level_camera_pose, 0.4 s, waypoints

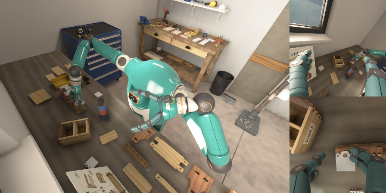R -417 731 652, -13 96 -25, -73 8 68, 61, tips 0 -40 146, 12 38 146, -12 38 146. L 5 381 324, -96 29 5, -5 -33 94, 126, tips 0 75 145, 12 -74 147, -12 -74 147. Base. Camera 1673, 6 69 72, 100 -9 0
R396683413487596475427508568061t500500500i500500500m500500500 L501595331404529505495467594126t500500500i500500500m500500500 B500500500

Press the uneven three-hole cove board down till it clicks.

R396687411485594470427510568061i500501500m500501500
